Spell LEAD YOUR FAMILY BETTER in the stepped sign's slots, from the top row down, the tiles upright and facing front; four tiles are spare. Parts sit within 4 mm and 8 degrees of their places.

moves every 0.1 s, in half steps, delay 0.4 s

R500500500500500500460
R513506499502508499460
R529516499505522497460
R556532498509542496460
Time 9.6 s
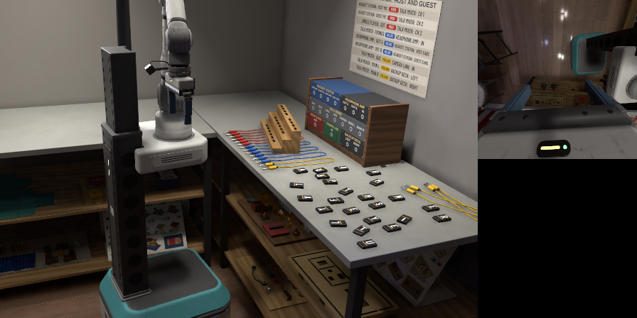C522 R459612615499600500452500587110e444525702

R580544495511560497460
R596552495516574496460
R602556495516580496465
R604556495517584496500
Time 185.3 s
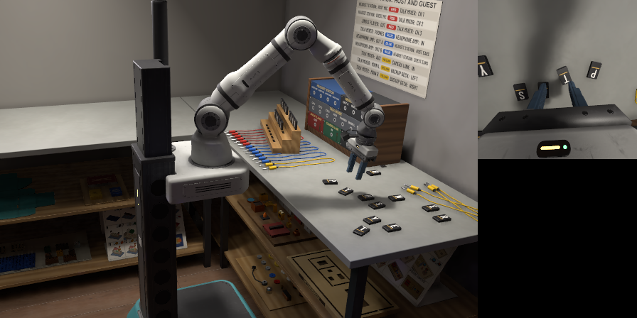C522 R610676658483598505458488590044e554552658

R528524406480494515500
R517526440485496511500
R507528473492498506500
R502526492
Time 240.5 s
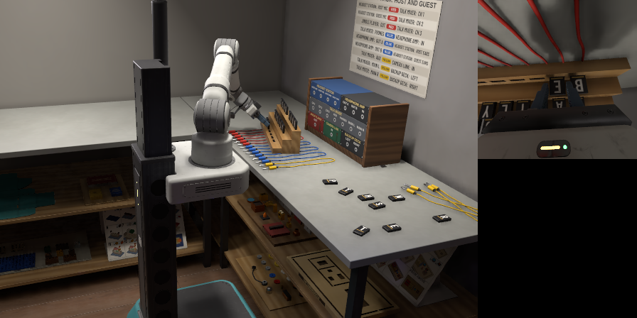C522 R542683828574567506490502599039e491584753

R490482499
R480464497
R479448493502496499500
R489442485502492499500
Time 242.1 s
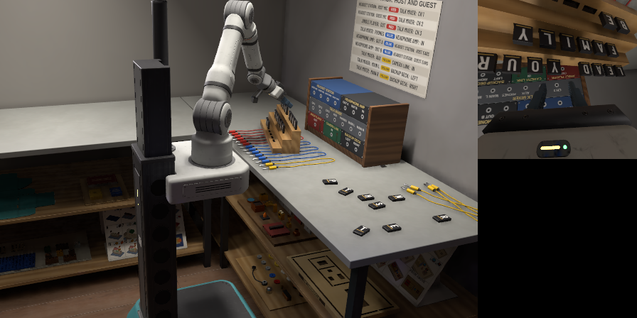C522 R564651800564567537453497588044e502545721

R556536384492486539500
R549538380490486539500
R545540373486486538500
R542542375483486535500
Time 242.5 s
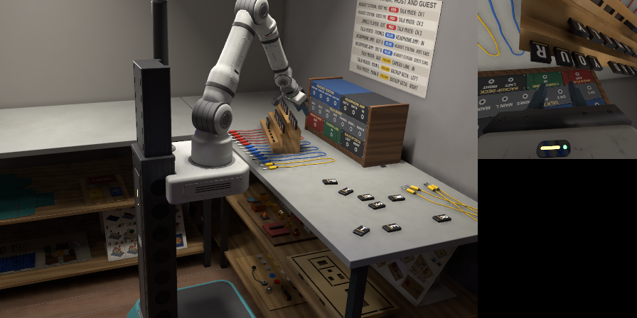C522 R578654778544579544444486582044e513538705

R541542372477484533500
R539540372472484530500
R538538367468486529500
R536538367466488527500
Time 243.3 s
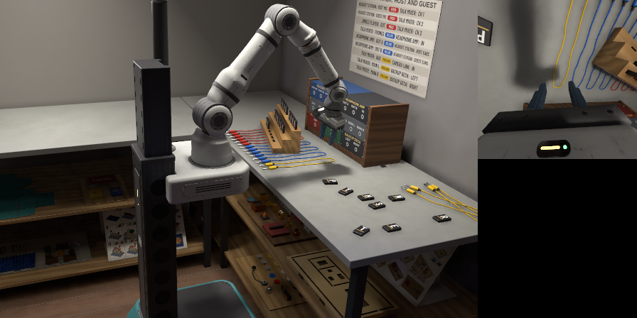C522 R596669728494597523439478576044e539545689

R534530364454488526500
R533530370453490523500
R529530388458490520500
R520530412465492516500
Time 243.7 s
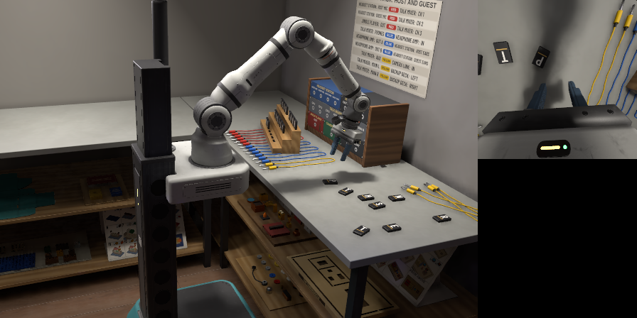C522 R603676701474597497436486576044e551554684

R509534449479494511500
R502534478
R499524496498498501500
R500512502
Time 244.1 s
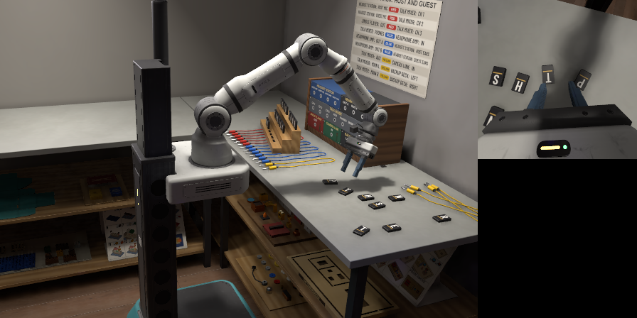C522 R609682676461586467433497574044e563567680

R500504502
R500502502
hold
hold
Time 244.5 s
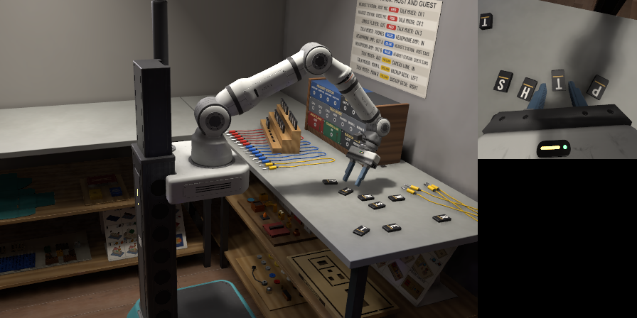C522 R609687671458582461431500573044e568574680

R492516498500502500500
R487532495
R487538493
R493528494
R497514497
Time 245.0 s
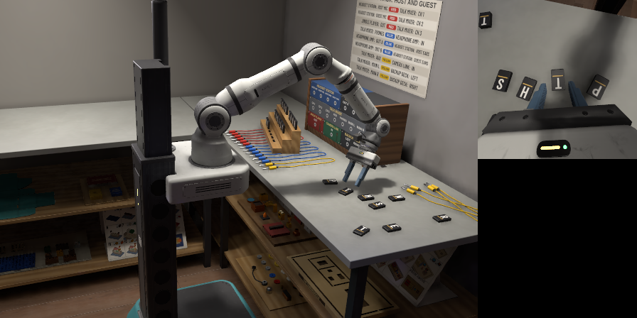C522 R610688671458582461431500573044e568575680

hold
hold
R500502500500500500478
hold
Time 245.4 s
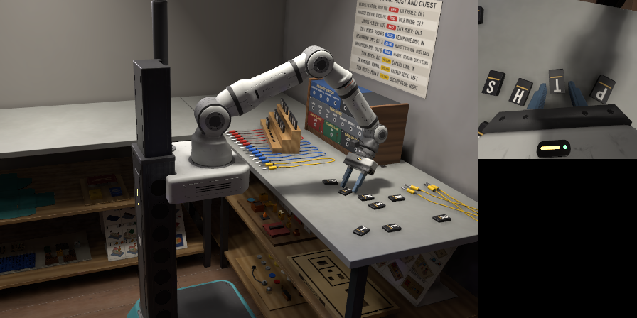C522 R608694670458582461432500573044e570578680

hold
hold
hold
hold
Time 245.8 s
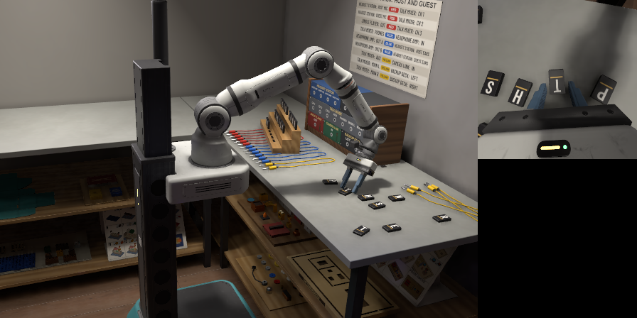C522 R607694670458582461432500573043e570578680

hold
hold
R498484500
R497466503500500498500
R495452521498502493500
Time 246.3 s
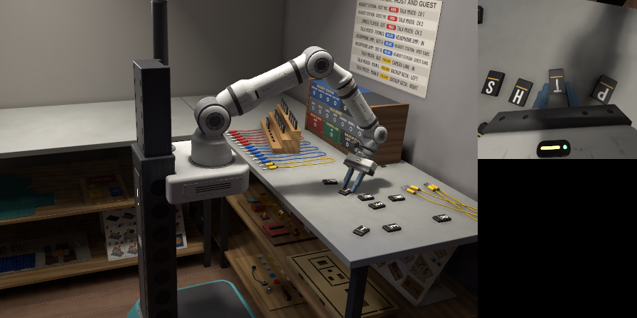C522 R608694670458582461432500573031e570578680

R491452545493506486500
R484450579487508476500
R478448604487510468500
R472444619488510464500
R471446623491510463500
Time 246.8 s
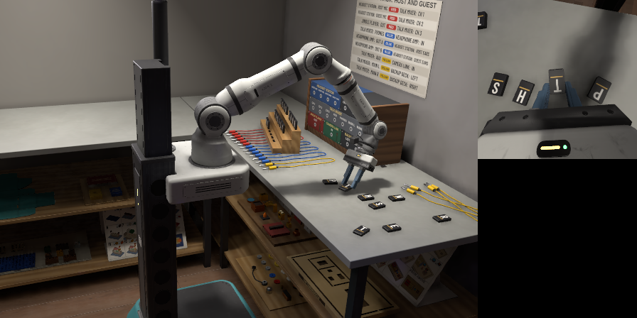C522 R607689671460583461432502573031e567573680

R471448623491508461500
R470448625494508457500
R469446622499508456500
R467446622503508455500
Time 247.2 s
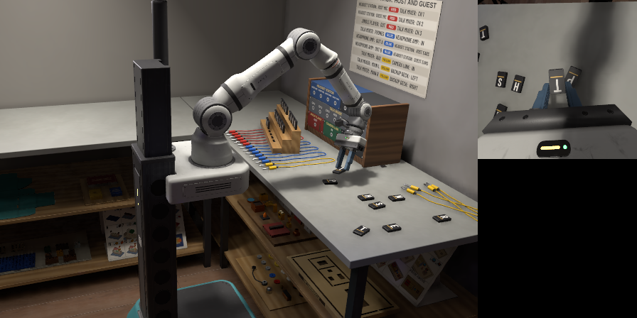C522 R603679690474586456439521576031e557563691

R467446622505506456500
R465446623507506454500
R463446623510504453500
R461446622514504454500
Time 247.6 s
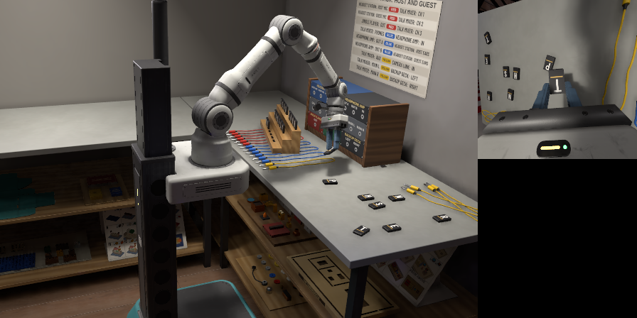C522 R597668714497588453452540578031e542554703

R458446624518502455500
R456448625520502455500
R450452624522502454500
R444456622525500457500
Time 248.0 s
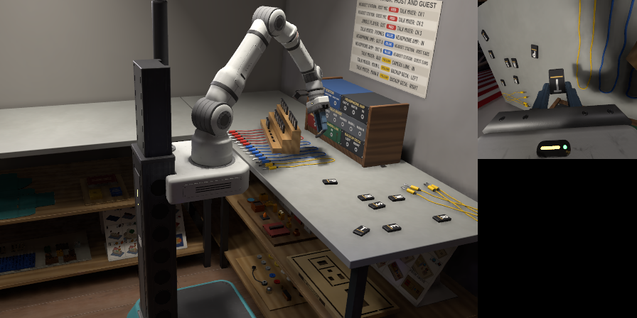C522 R590657739524587457470549582031e527548711

R437464620527498459500
R429474616528498462500
R420492614529498466500
R414506610530496471500
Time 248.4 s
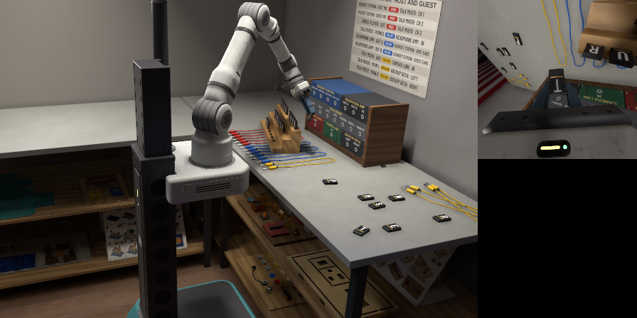C522 R581647764550580467486545588031e514546717

R412524604529496474500
R412544595530494479500
R420566589529494485500
R428584581525492490500
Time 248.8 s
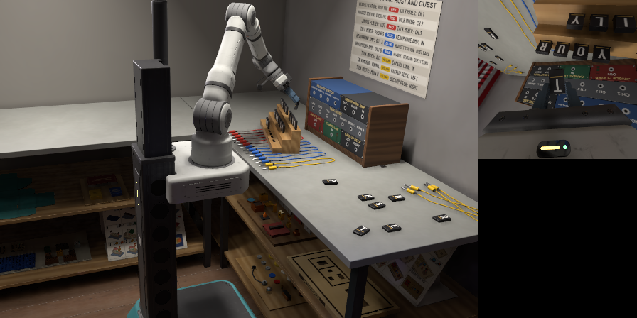C522 R567642787570569483494529595031e503548725

R449598563520494495500
R470606546513494497500
R492592523508496500500
R502572509
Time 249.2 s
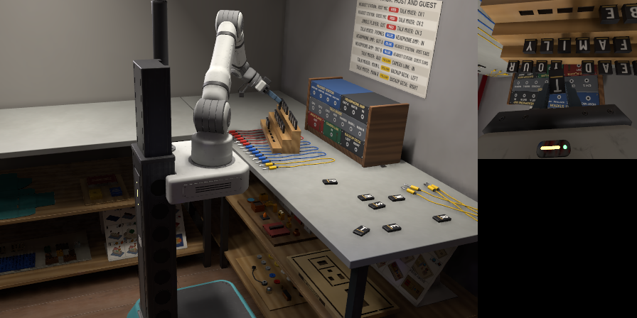C522 R550650807580560499494510599031e492556736

R504540499502500500500
R502518499
hold
hold
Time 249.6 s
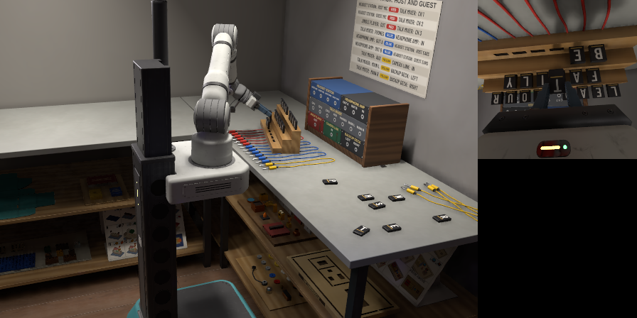C522 R543669817582557507491501600031e489570746

R500508502
R499518504500498500500
R500524502
R500522500
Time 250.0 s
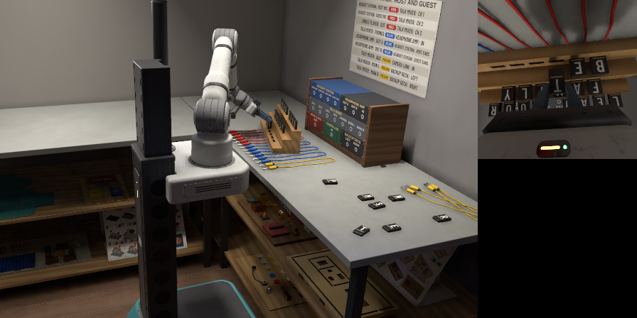C522 R543675817582557508490500600031e489573748

R498524500
R500526500
R500524500
R500518500
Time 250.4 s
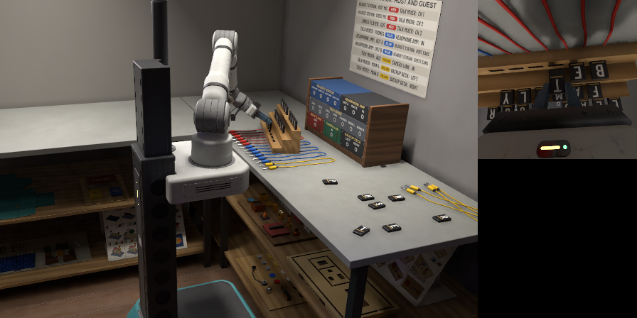C522 R543678818581557509490500599031e489575750

hold
hold
hold
R500506500500500502510
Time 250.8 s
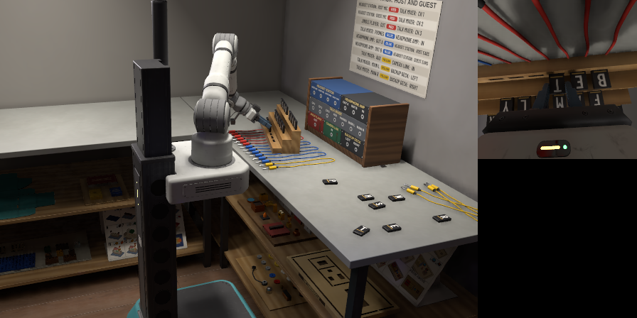C522 R543683818581557509490500599031e490579751

R500506500500500502504
hold
hold
R494490499
R482472498
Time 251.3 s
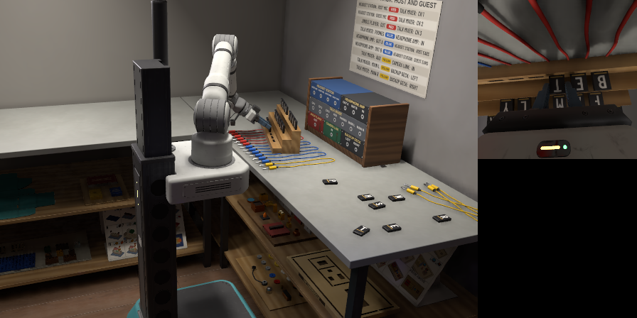C522 R543683818582557509490500599031e489580752

R473460491497500503500
R474456481495500505500
R487460453487504511500
R502464418477506517500
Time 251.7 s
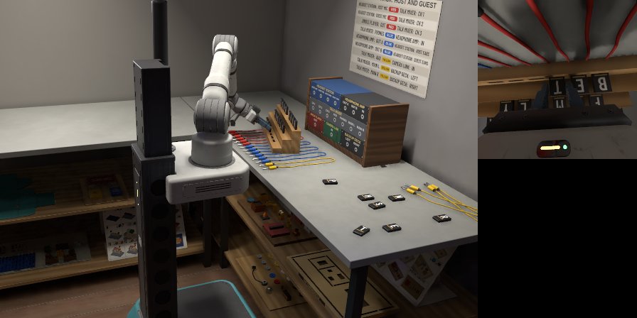C522 R543683817582557508490500599035e489579752

R516468387469510523509
R525472368466510527500
R531480361466510529500
R536484358466510529500
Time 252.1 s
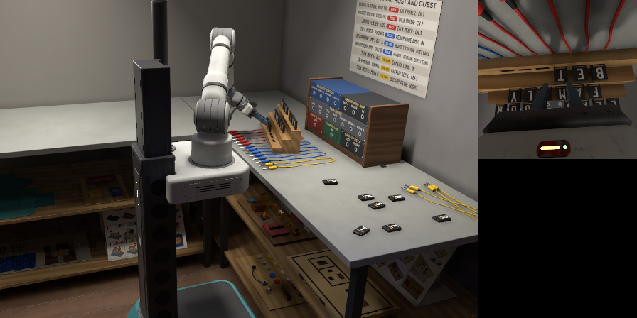C522 R538676813580560506490504599035e487571747

R540488359468510529500
R541492362469510531500
R543496362471508532500
R547498363473506532500
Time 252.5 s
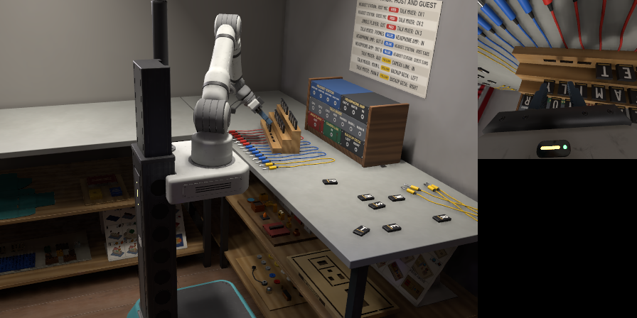C522 R542670789568572487493524597044e493557736

R547500365475506533500
R548500366477506533500
R548504368479504534500
R550504368481504534500
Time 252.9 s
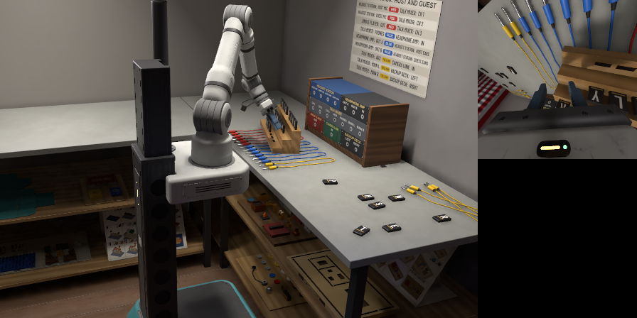C522 R551668762551580468492542591044e503548725

R549506370485502535500
R549508370487502536500
R549508372491500535500
R549508372493500535500
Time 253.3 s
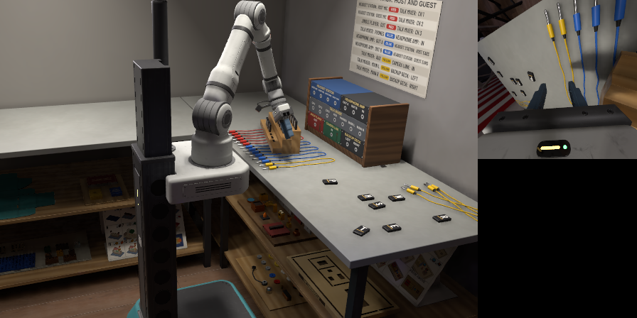C522 R560668735531583454484553583044e514544715

R549510372496498534500
R549512372498496532500
R548512374500496531500
R548512374500496531500
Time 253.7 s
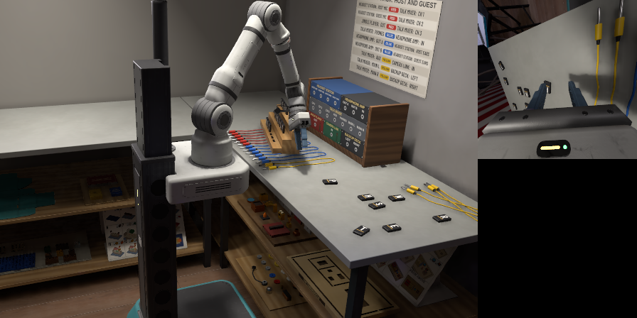C522 R570670709510583446471555579044e526544705

R549512372503494530500
R549514372505492528500
R547514374508492525500
R545514373508492525500
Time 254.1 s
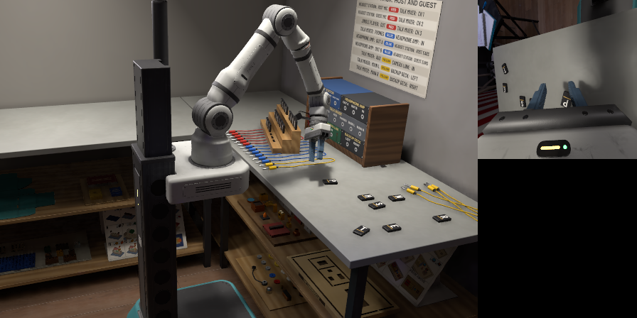C522 R579672684491583445458547578044e539546692

R547514374509490523500
R547516372511488521500
R547516372512488519500
R545516371512488518500
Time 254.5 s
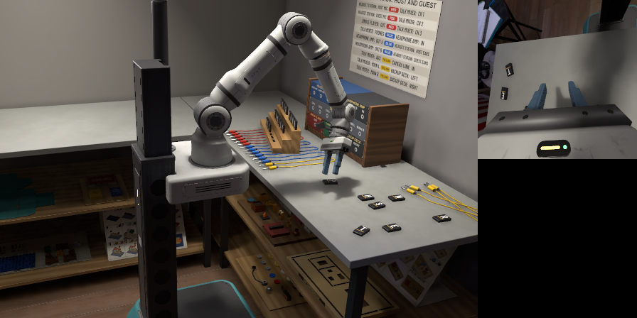C522 R589675658477582447447534577044e550551677

R545516371513486516500
R543518373513484514500
R537520386512484511500
R530522406510486509500
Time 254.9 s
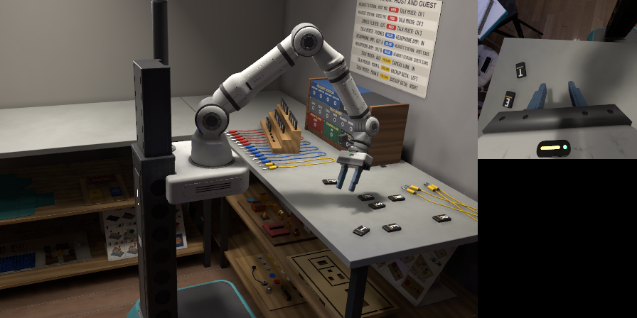C522 R597678633467581452437519576044e558558661

R520524437507490506500
R508528467503496503500
R501526490
R498516500
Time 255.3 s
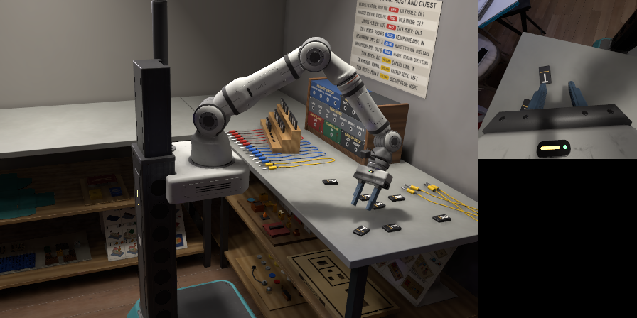C522 R605682608462582457429505570044e564566646

R500506500
R500502500500500500500
hold
hold
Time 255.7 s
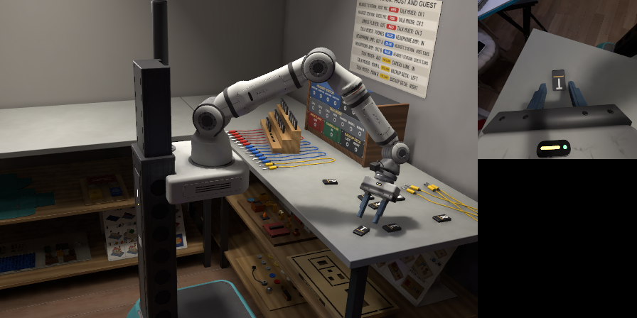C522 R608687599461582458427500568044e566573640

hold
R492516498
R487532495500502500500
R487538493
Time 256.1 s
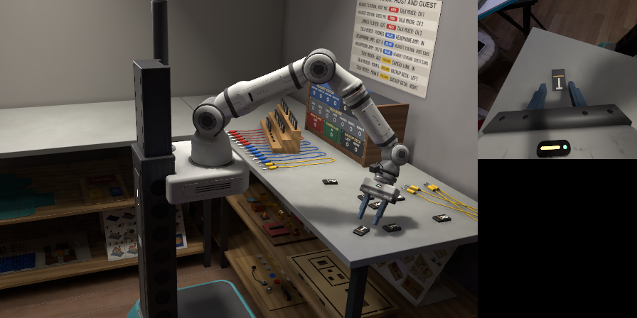C522 R608688599461582458426500568044e567573640

R493528494
R497514497
hold
R500502500500500500478
hold
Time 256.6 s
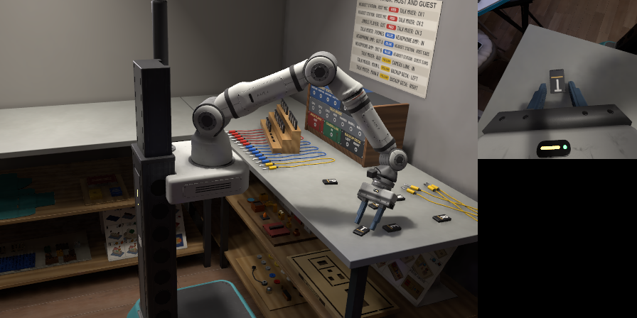C522 R606693599461582458427500568044e568576639

hold
hold
hold
hold
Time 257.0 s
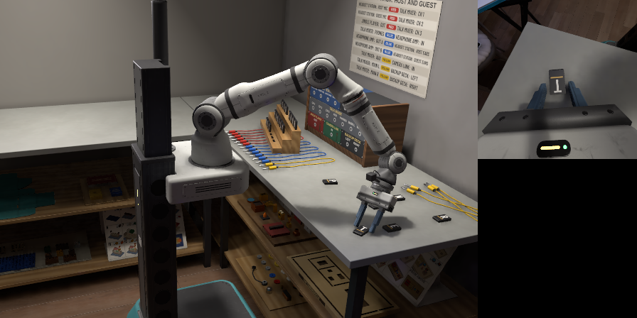C522 R606694598461582458427500568044e568577639

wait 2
R499488498
R498474500
R497466514497502497500
R492472533493504494500
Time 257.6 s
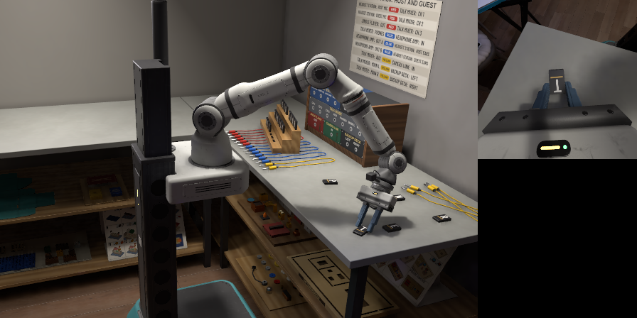C522 R606694599461582458427500569031e568577639

R485476566490508491500
R478478595488510489500
R472476619486512484500
R468476628486514482500
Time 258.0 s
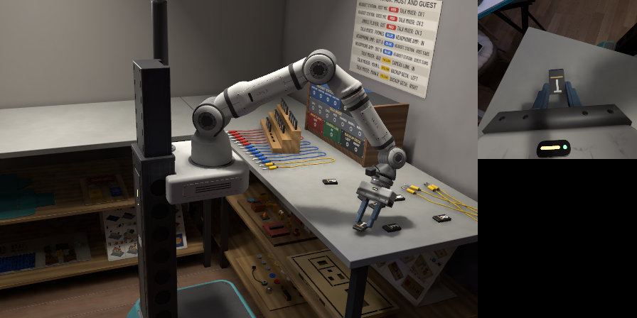C522 R605690600462582458428502569031e567574640

R465478631486514480500
R465480631487512478500
R465480631487510476500
R465478631490508475500
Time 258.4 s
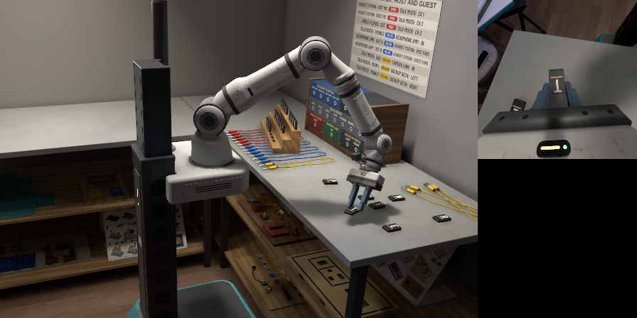C522 R601685619467581452433515573031e564565651

R463478631492508473500
R463480631493508471500
R461480630495506470500
R461478630498504468500
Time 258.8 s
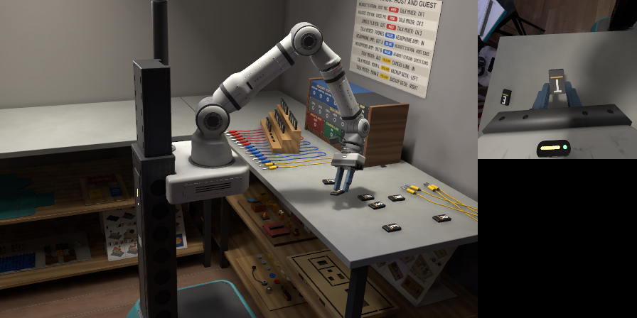C522 R593681645476581447443532575031e557557668

R460478632500504467500
R460478632502504468500
R458478632504504466500
R457478629505502464500
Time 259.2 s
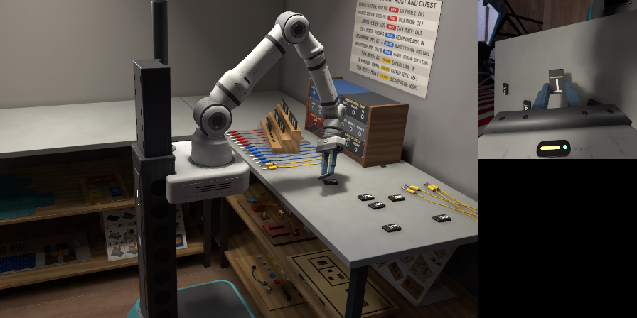C522 R586677671490582444454546576031e547550685

R457476629507500465500
R456476631511500466500
R456476631515500465500
R454476631518498463500
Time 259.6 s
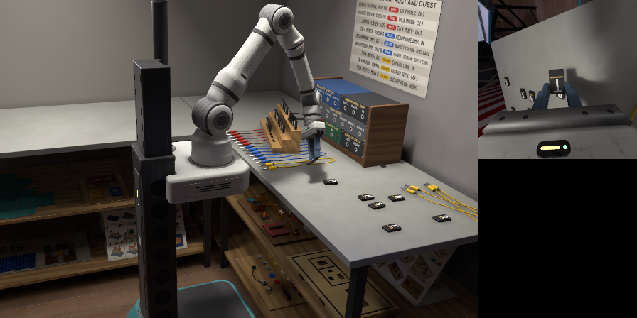C522 R578672697509583445468554578031e534545698

R452478632520496464500
R452478632521496466500
R452480632523496467500
R452484632525496467500
